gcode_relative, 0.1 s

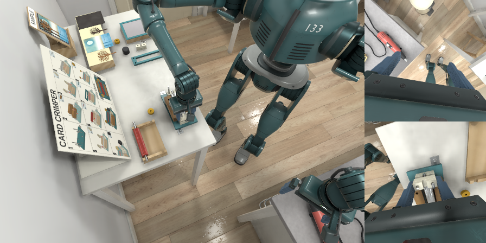R 414 -163 64, 0 0 -100, 86 -50 0, 50. L 498 299 202, 0 0 -100, 0 -100 0, 110. Base. Camera 761 78 832, -37 -27 -89, -61 79 1

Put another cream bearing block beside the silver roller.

T1 G91 G1 X-0.1 Y0.0 Z-2.3 A0.0 B0.0 C0.0 S39.7
